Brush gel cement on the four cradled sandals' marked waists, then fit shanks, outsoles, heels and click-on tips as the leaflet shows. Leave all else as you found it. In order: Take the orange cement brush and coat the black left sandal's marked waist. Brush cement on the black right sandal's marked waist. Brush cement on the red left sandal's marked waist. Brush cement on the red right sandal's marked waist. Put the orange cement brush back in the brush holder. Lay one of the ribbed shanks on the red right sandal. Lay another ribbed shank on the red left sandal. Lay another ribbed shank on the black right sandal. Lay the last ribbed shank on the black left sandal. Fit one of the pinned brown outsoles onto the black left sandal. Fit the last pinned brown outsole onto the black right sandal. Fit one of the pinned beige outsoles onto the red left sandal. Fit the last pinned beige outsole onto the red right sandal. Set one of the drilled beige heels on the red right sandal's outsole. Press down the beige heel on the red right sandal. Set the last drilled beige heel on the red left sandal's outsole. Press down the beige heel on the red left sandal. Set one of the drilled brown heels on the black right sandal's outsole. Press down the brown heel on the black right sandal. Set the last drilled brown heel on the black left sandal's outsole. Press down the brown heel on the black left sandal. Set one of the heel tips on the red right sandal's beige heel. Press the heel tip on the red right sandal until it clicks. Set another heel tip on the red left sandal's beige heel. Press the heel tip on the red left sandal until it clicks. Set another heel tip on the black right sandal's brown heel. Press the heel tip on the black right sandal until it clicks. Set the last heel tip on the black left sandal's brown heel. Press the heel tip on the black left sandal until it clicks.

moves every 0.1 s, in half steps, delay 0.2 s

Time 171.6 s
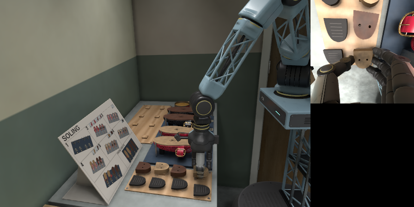C520 R536642447500600500524500597044t500468675i530535678m500536678r470524676e605479455

R510412531
R517420552
R523438574501502497500
R528456590501504497500
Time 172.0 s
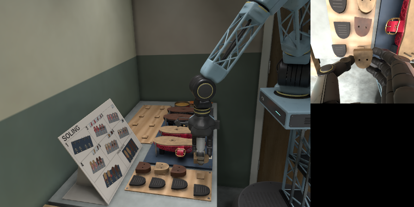C520 R537626451499600500524501597044t500468675i530535678m500536678r470524676e615469464

R530476599
R531490601
R528500587
R521508566
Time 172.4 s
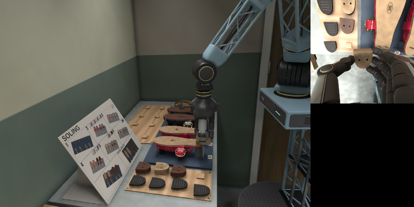C520 R543618469500600499526501597044t500468675i530535678m500536678r470524676e619461476

R513510541
R507508521
hold
R501500502
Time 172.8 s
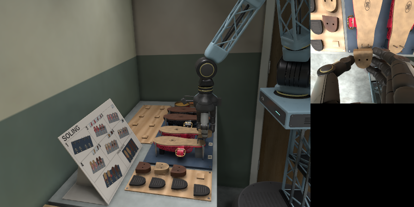C520 R547619481500600500525500597044t500468675i530535678m500536678r470524676e618459480

hold
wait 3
R498500501
R496500502500502500500
R490502503
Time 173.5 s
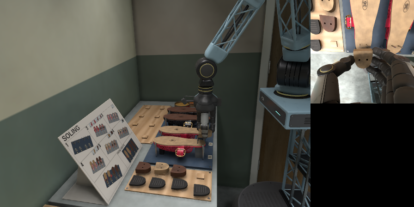C520 R547619482500600500525500597044t500468675i530535678m500536678r470524676e618459480

R482504505503504501500
R473506505504504500500
R471506504506506499500
R474508507
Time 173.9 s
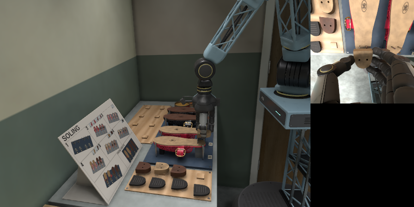C520 R544620483500600501527499596044t500468675i530535678m500536678r470524676e616461478

R480508506503504501500
R490510503
R496512500
R498516501
